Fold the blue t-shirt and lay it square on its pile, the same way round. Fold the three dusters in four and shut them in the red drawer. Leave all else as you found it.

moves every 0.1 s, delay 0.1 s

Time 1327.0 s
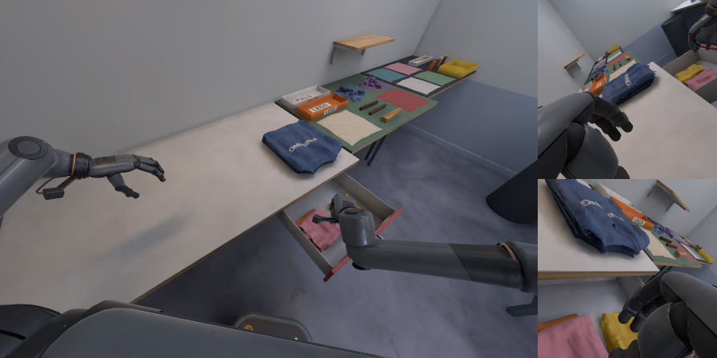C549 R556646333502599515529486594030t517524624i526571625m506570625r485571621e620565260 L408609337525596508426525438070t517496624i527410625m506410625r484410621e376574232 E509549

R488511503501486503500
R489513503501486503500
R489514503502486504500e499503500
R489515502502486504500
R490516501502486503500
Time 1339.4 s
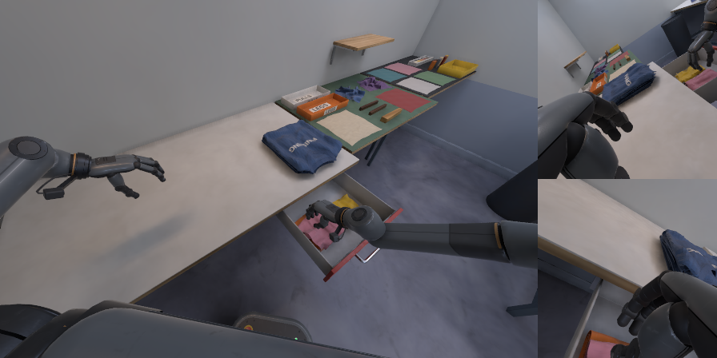C549 R541661334481598505457487589021t517528623i525566624m506566624r486566621e616562269 L407609337525596508426524438070t517496624i527410625m506410625r484410621e376574232 E509549

R489524501498499502500
R493526499498499502500
R496526500499499502500
R498527500499499501500
R500525500
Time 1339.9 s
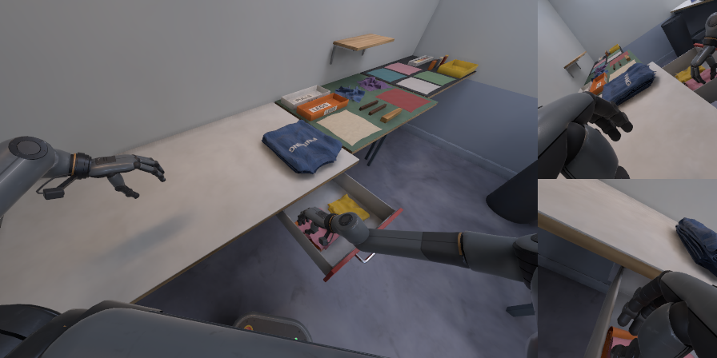C549 R535674334477597500455489589022t517528623i525566624m506566624r486566621e612577269 L407609337525596508426524438070t517496624i527410625m506410625r484410621e376574232 E509549

R501516501
R503507501
R504501503
R505501503
R504500503
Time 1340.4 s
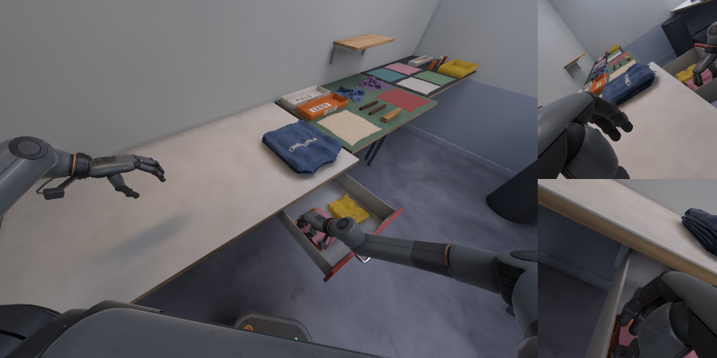C549 R536682335477597499455490589022t517528623i525566624m506566624r486566621e610585266 L407609337525596508426525438070t517496624i527410625m506410625r484410621e376574232 E509549

hold
hold
hold
R500504500501500498500
R501508500502501497500
R501509500502501497500
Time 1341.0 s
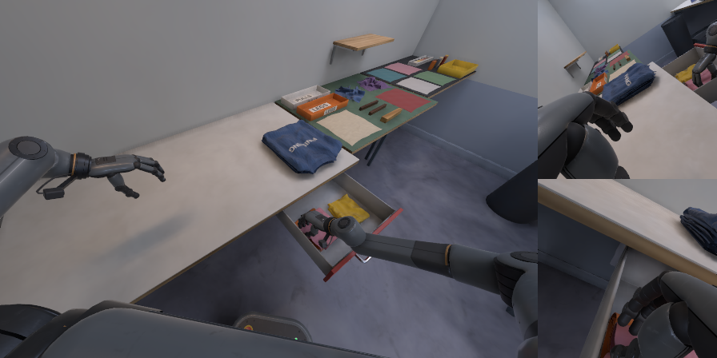C549 R537683336478598500455490589022t517528623i525566624m506566624r486566621e609585266 L407609337525596508426525438070t517496624i527410625m506410625r484410621e376574232 E509549

R500508499501500497500
R500508499501500498500
R501509499501500498500
R501509499
R500508499501499498500
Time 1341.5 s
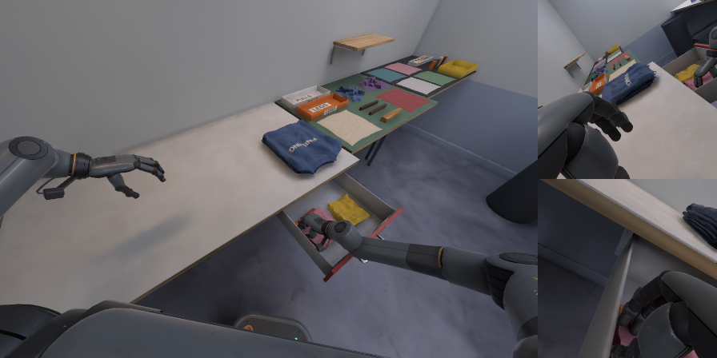C549 R538688335483598503455490589022t517528623i525566624m506566624r486566621e607588266 L408609337525596508426525438070t517496624i527410625m506410625r484410621e376574232 E509549

R500507499
R500507499501500499500
R501507499501500498500e497503501
R501507498e497501503
hold
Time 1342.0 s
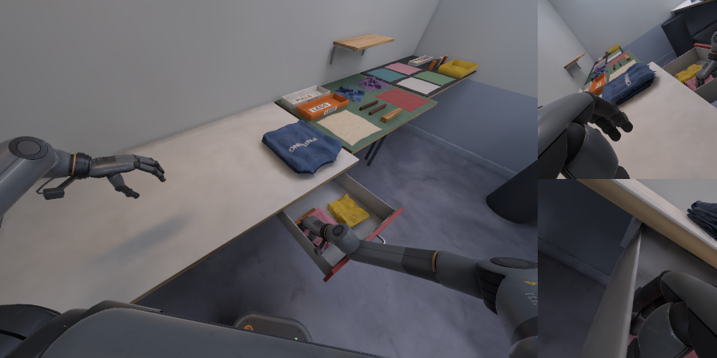C549 R538691335485599504454489588021t517529623i525566624m506566624r486566621e606590266 L408609337525596508426525438070t517496624i527410625m506410625r484410621e376574232 E509549

Rt500498501
Rm500501500
R500504499t499497501
Rt499494501i500502500m500503500r500503499
R501504498500499500500t499493501m500504500
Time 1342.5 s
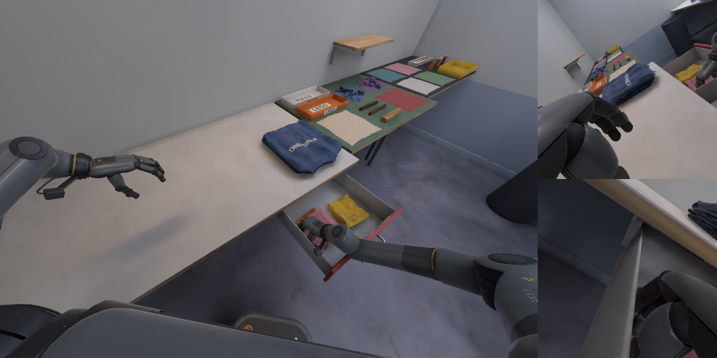C549 R538692335486599504454490588020t517530623i525566624m506566624r486566621e606590267 L408609337525596508426525438070t517496624i527410625m506410625r484410621e376574232 E509549

R502504498500498500500t499491501i500503500m500505500r500504500
R503504497499498500500t499488501i500503500m500506501r500503500
R503504496499498499500t499487501
R503504496t499485501i500504501m500505501r500504500
R503504496499498500500t499486501i500503500m500501500r500503500
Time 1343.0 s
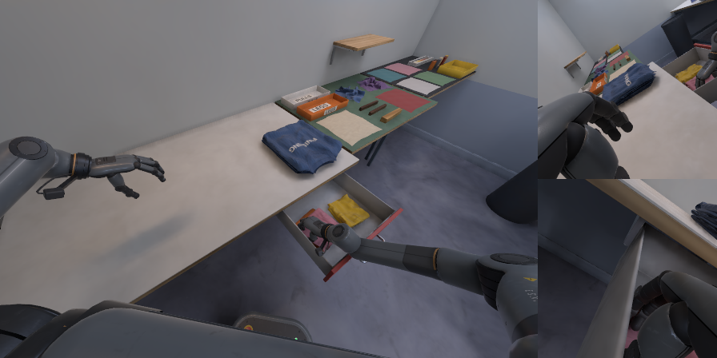C549 R539692335487599503451490587031t517524623i526570624m506573625r485571620e606589267 L408609337525596508426525438070t517496624i527410625m506410625r484410621e376574232 E509549

R503505496499498500500t499484500i500505500m500503499r500505500
R503505496499498500500i500503500m500501500r500502500
R503505496499498500500t499484500i501507500m500504500r500505500
R503505496499498500500i500505500
R503505495t499486500i500505500m500506500r500505500
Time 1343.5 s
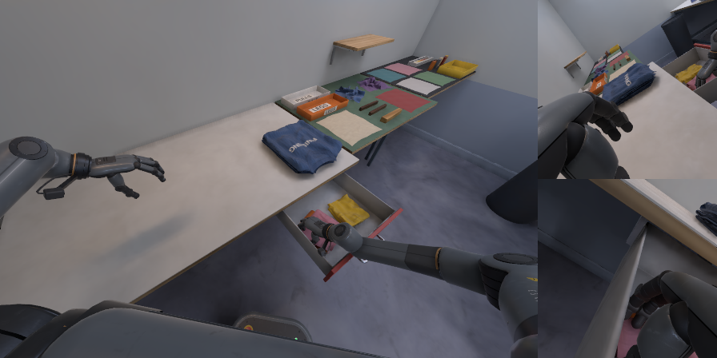C549 R540691334487599501448492585050t517511623i526579625m506577624r485578621e607588267 L408609337525596508426525438070t517496624i527410625m506410625r484410621e376574232 E509549

R503505495500498500500m500506500
R502505495500498500500t500489499i500504500m500507500r500505500
R502505496500498500500t500490499i500505500m500506500r500505500
R502505495499498500500r500505500
R502505495i500503500m500501500
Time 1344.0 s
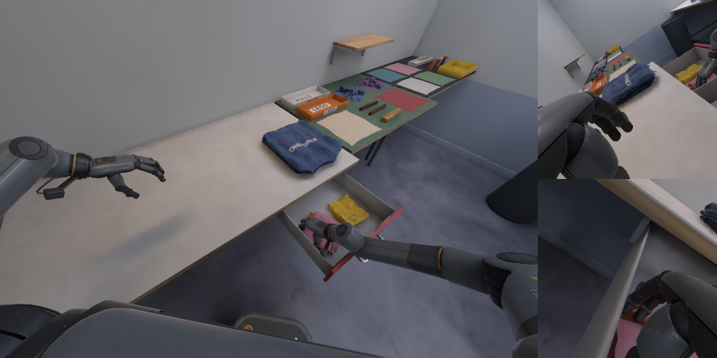C549 R541692333488599500445494584067t517501623i527584625m506586624r484584621e608588267 L408609337525596508426525438070t517496624i527410625m506410625r484410621e376574232 E509549

R501505497500499501500t500504501i500496500m500498500r500497500
Rt501516502i499491500m500495500r501493500
Rt501526500i499487499m500493499
Rt501526499i499489499m500493499r500496500
R498505499t500517498m500495499r500495500
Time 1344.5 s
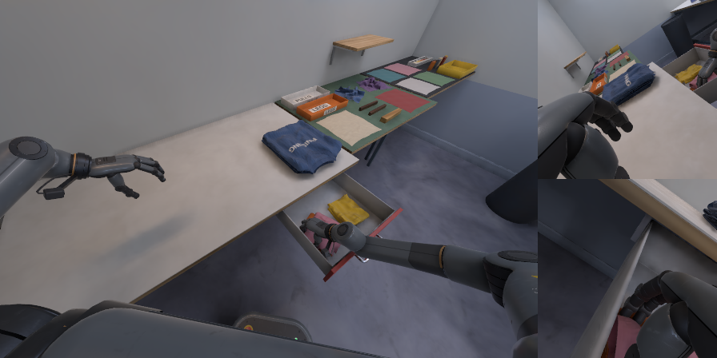C549 R542692332489599498445495583048t517513624i526574624m506581624r485579621e608587267 L408609337525596508426525438070t517496624i527410625m506410625r484410621e376574233 E509549

Ri500494500m500493500r501490500
Rt500501500m500493500r501490500
Rt500498501r501492500
Rm500496500r501494500
Rr500495500
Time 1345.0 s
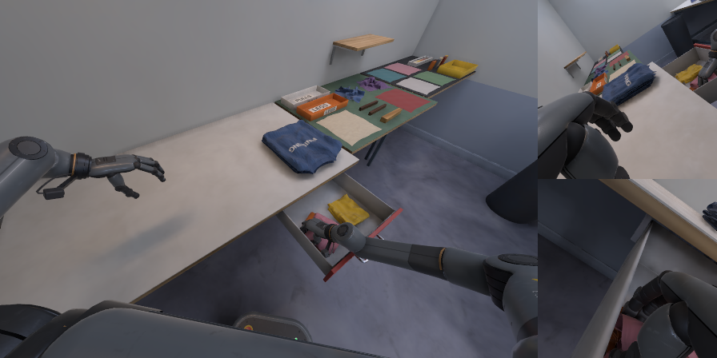C549 R542692332488599499445494583030t517524623i525567624m506572624r486568621e608588266 L408609337525596508426525438070t517496624i527410625m506410625r484410621e376574232 E509549

Rt500498501m500498501
Rr500497500
Ri500499500m500498500
Rr500498500
Rr500498500
Rm500499500r500498500
hold
hold
Ri500499500m500499500
hold
Rr500498500
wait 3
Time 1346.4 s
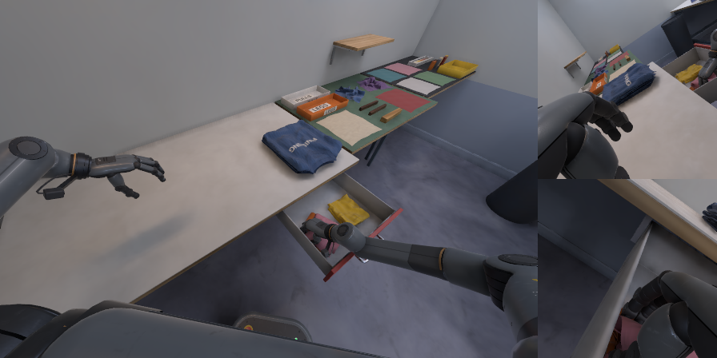C549 R542692332488599499445494583027t517523623i525566624m506568624r486561621e608588266 L408609337525596508426525438070t517496624i527410625m506410625r484410621e376574232 E509549

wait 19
R500500498
R500496498t500499500r500501500
R499492499t500501500i500502500m500501500r500505500
R499488499i500504500m500502500r499508500
R500485500
R500484500
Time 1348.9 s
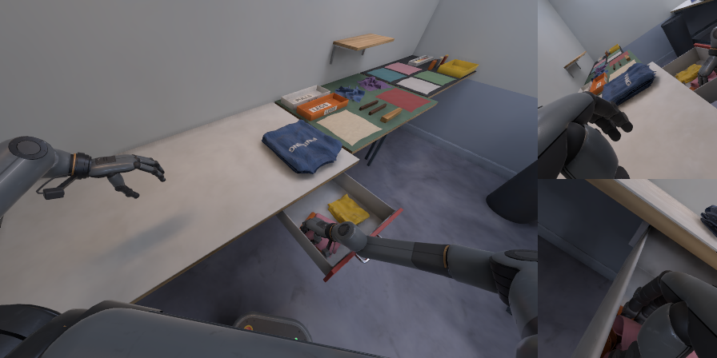C549 R541688331488599499445494583029t517523623i525568624m506569624r486567621e610583267 L407609337525596508426524438070t517496624i527410625m506410625r484410621e376574232 E509549

R500482500
R500481500
R503479499501501500500
R506476497501503501500
R512473495502503501500
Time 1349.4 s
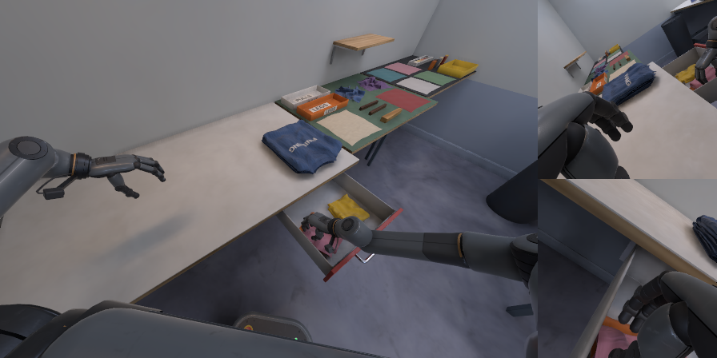C549 R542679331488599500445493583029t517524623i526569624m506570624r485569621e612574269 L408609337525596508426524438070t517496624i527410625m506410625r484410621e376574232 E509549

R517471494502503501500
R519470494501504501500
R520469494501504501500t500501500i500499500m500499500r500499500
R523469494503504501500t500504500e514476477
R525468494505504500500t500501500e514476472
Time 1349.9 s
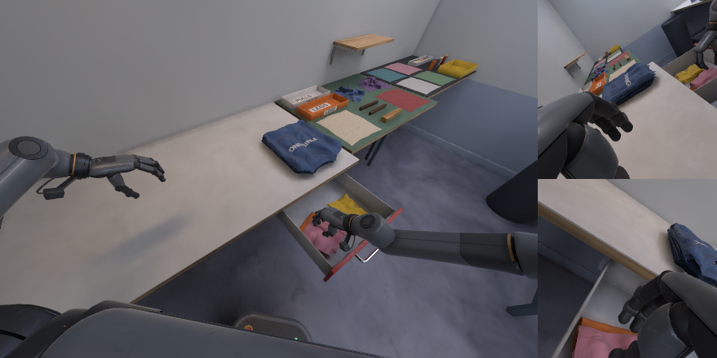C549 R550663328486599504452490587029t517524623i526569624m506569624r485569621e620561262 L407609337525596508426525438070t517496624i527410625m506410625r484410621e376574232 E509549

R528466493505505500500t500504500m500499500
R528467494504505500500t500499500
R518480496
R505494499501500500500
R500500501m500501500
